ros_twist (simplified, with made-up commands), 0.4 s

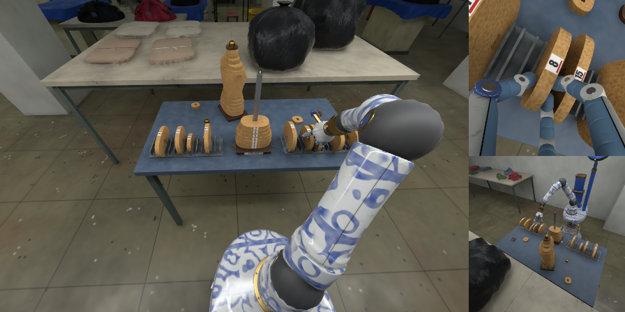R 579 -290 86, 59 -5 -81, -7 -100 1, 19, tips 0 -23 147, 10 7 147, -14 8 146. Base. Head -7 49. Camera 18 141 644, 66 -8 -75, -12 -99 0

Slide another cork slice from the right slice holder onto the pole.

twist: {linear: {x: 0.000, y: 0.000, z: 0.018}, angular: {x: 0.00, y: 0.00, z: 0.00}}
gripper: {position: 0.000}
thumb: {thumb_x: 0.000, thumb_y: 0.034, thumb_z: -0.019}
index: {index_x: -0.030, index_y: -0.025, index_z: -0.023}
middle: {middle_x: 0.027, middle_y: -0.022, middle_z: -0.019}
cmd_vel: {linear: {x: 0.000, y: 0.000}, angular: {z: 0.000}}
head: {pan: 0.00, tilt: 0.00}
